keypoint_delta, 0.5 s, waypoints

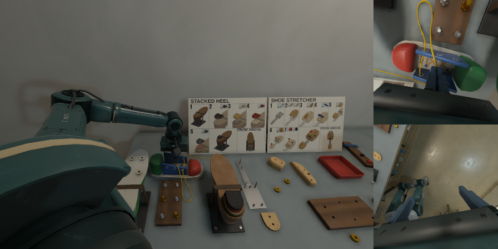R 455 186 -185, 0 100 0, 73 0 -68, 110. L -52 508 458, 0 100 0, -100 0 3, 3. Base. Head 43 34. Camera 587, 0 56 83, 100 0 0

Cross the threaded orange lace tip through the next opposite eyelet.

R500500500 L500502514490499500512499501 B500500500
